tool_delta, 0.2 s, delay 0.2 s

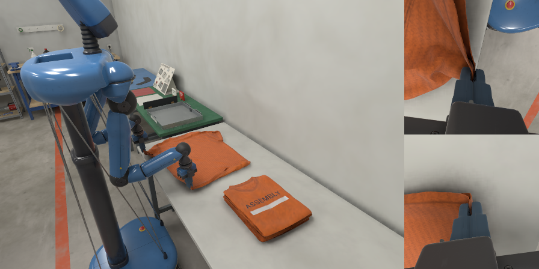R -110 851 1054, 6 100 3, -78 7 -63, 3. L -439 845 1429, 6 100 3, -88 7 -47, 5. Base. Camera 902, -2 46 89, 100 5 0

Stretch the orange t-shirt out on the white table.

R509505512500500522503 L500504499500500500502 B500500500
